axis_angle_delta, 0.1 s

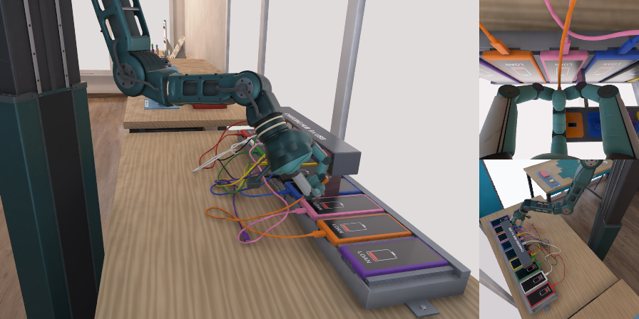R 600 -17 103, 62 40 -68, -17 91 38, 12, tips 0 -14 136, 13 8 137, 11 -7 123. Base. Camera 631 -717 412, -27 89 -36, 95 30 4

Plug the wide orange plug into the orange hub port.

position: 0.0 0.0 0.3; gripper: 0.0; thumb: 0.0 1.2 -0.9; index: -1.7 -1.2 -1.5; middle: -0.4 0.2 0.5
